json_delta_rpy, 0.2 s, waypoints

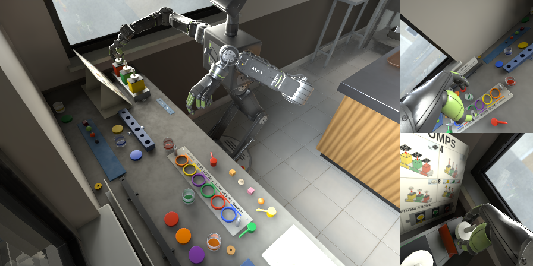R 490 -535 147, -1 -2 -100, 61 -79 1, 39, tips 14 19 124, 24 72 125, 6 74 125, -10 42 56, -22 42 51. L 422 331 346, 1 1 -100, -100 0 -1, 59, tips 15 -10 124, 24 -84 126, 7 -84 125, -10 -40 66, -21 -39 59. Base. Camera 814 931 962, -37 -57 -73, -84 54 1

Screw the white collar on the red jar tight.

{"right": {"position": {"x": 1.0, "y": -0.3, "z": -0.3}, "rotation": {"roll": -0.5, "pitch": 0.2, "yaw": -25.0}, "grip": 0.25, "thumb": {"thumb_x": 2.8, "thumb_y": 25.4, "thumb_z": -6.1}, "index": {"index_x": -1.7, "index_y": -13.6, "index_z": -3.0}, "middle": {"middle_x": -0.3, "middle_y": -13.8, "middle_z": -4.2}, "ring": {"ring_x": -0.5, "ring_y": -0.5, "ring_z": 0.6}, "little": {"little_x": 0.4, "little_y": 0.0, "little_z": -0.2}}, "left": {"position": {"x": 0.0, "y": 0.1, "z": 0.0}, "rotation": {"roll": -0.1, "pitch": 0.0, "yaw": 0.0}, "grip": 0.61, "thumb": {"thumb_x": -0.1, "thumb_y": -0.4, "thumb_z": 0.0}, "index": {"index_x": 0.0, "index_y": -0.8, "index_z": 0.0}, "middle": {"middle_x": 0.0, "middle_y": 0.2, "middle_z": 0.0}, "little": {"little_x": -0.7, "little_y": 0.0, "little_z": -0.5}}, "base": {"forward": 0.1, "left": 0.1, "turn_left": 0.0}}
